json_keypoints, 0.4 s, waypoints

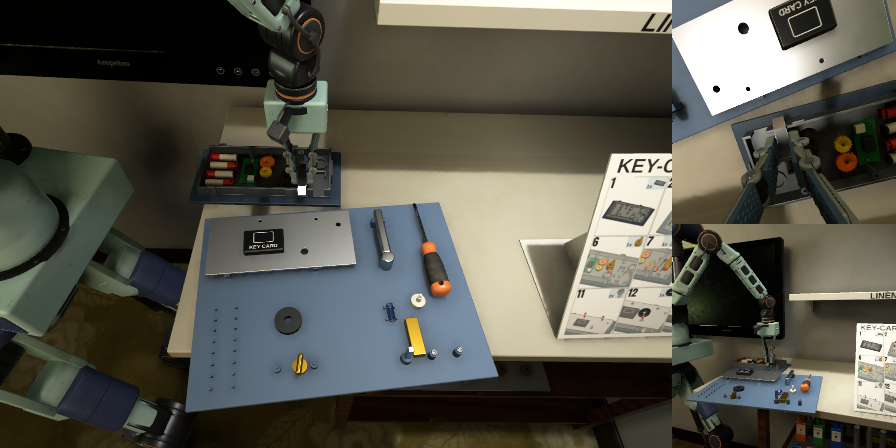R 373 277 64, 1 1 -100, -99 -15 -1, 15. Base. Camera 506 -229 613, -7 59 -81, 99 16 3
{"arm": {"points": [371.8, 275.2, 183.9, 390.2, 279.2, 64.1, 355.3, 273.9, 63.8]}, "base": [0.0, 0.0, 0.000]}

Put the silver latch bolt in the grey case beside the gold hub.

{"arm": {"points": [372.1, 275.4, 173.7, 387.4, 278.9, 53.8, 358.6, 274.5, 53.6]}}
